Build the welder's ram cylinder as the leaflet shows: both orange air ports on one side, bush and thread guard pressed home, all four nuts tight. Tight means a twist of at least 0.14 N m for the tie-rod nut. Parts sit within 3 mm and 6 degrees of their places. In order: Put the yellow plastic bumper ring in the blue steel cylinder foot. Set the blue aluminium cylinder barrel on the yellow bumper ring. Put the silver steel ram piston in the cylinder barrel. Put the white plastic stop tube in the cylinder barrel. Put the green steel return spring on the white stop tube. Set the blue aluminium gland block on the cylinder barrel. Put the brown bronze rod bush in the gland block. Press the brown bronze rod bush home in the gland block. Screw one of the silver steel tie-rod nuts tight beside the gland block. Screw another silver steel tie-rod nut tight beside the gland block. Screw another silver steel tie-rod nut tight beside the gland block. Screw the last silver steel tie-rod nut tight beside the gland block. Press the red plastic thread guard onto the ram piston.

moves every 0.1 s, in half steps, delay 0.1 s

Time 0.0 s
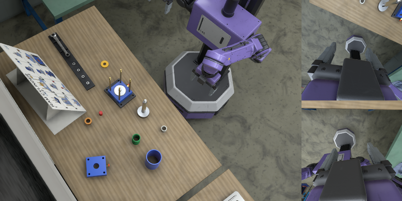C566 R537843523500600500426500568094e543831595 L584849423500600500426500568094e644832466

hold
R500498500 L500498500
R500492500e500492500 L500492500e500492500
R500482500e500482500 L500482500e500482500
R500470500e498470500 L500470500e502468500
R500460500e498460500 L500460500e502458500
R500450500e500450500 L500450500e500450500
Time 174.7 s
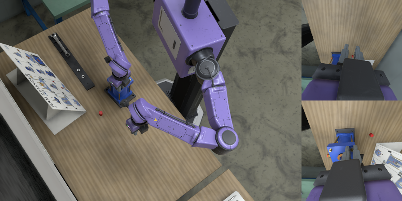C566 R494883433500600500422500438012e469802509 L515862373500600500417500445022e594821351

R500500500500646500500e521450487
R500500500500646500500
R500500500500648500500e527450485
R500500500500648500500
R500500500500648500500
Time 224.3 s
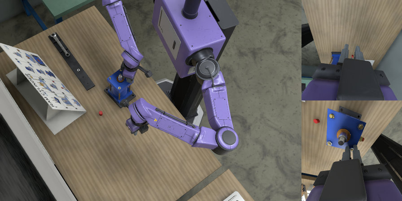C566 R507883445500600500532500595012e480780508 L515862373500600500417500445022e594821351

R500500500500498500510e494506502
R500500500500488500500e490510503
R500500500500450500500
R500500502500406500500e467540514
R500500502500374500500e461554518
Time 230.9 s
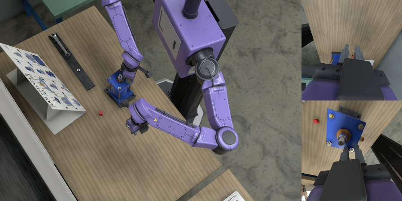C566 R507884445500600500529500596022e478782508 L515862373500600500417500445022e594821351

R498500502500374500500e461554518
R498500502500358500500
R498500502500354500500e463560518
R500500500500354500500e467562516
R500500500498354500500
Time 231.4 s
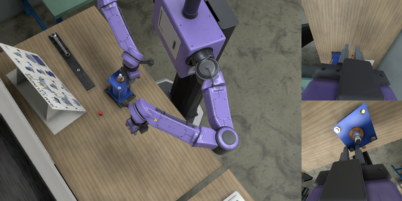C566 R506884445500600500444500583022e471793512 L515862373500600500417500445022e594821351

R500500500498354500500e473562517
R500500500500352502500
R500502500500352502500e481558509
R500502500500354502500e483560509
R500500500500354500500
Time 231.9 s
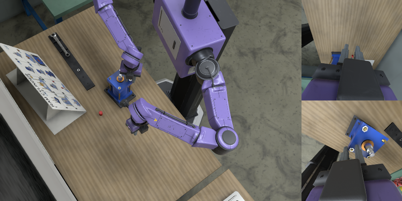C566 R506884445500600500400500494022e466805515 L515862373500600500417500445022e594821351

R500500500500354500500e490558507
R500500500500354500500
R500500500500354502500e494558506
R500500500500352502500
R500500500500352502500e498554504
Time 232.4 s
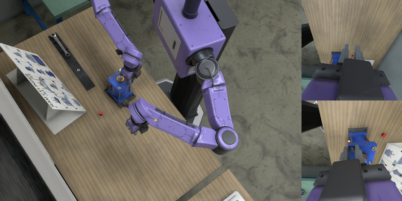C566 R506884445500600500454500411022e465816516 L515862373500600500417500445022e595821351

R500500500500352500500
R500500500500354500500e500556508
R500500500500354500500
R500502502500354500500e504554506
R500502502500354500500e506552504
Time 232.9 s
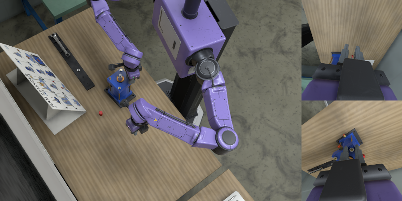C566 R506884445500600500554500416022e465826517 L515862373500600500417500445022e594821351

R500500500500354500500
R500500500498356500500e510550503
R500500500498372500500
R500500500500398500500e508540502
R500500500500434502500
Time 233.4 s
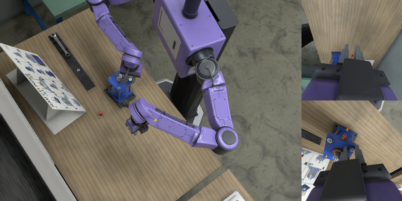C566 R506884445500600500600500498022e466836518 L515862373500600500417500445022e594821351

R502500500500470500478
R502500500500514500500
R500500500500552500500
R500500502500590500500e494468498
R500500500500616500500
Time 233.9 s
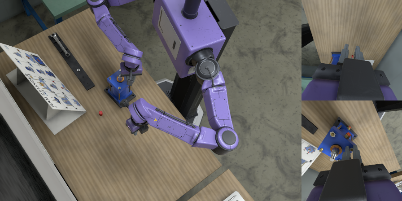C566 R507884444500600500600500502012e466835518 L515862373500600500417500445022e594821351

R500500500500634500500e492460500
R500500500500640500500
R500500500500642500500e494456498
R500500500500642500500
R500500500500644500500e496452498
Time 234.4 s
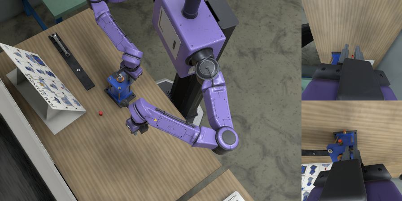C566 R506884445500600500561500421012e465825517 L515862374500600500417500445022e594821351

R500500500500644500500
R500500500500644498500e500452496
R502500500500642498500e502452494
R502500500500642498500e504456492
R502500500500642500500
